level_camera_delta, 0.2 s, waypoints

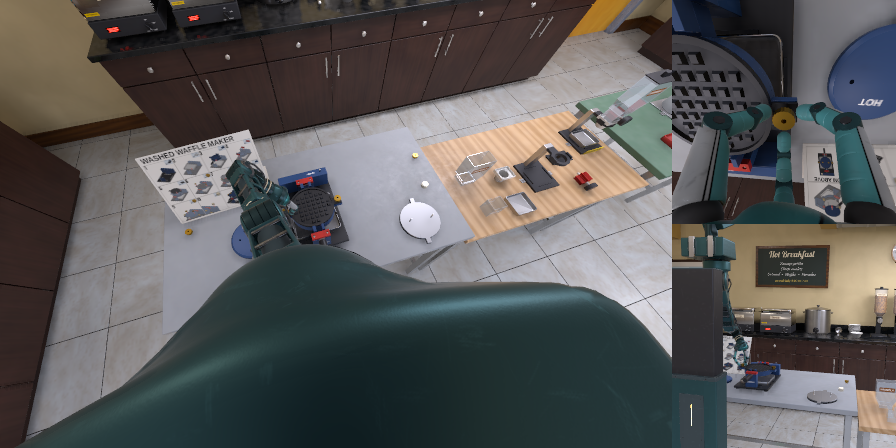R -201 769 423, 8 100 6, -97 6 23, 35, tips 0 -26 153, 22 13 152, -22 13 152. Base. Camera 905, 0 90 43, 100 0 0

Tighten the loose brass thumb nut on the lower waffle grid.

R499500500493443493500i500500500m500500500 B500500500
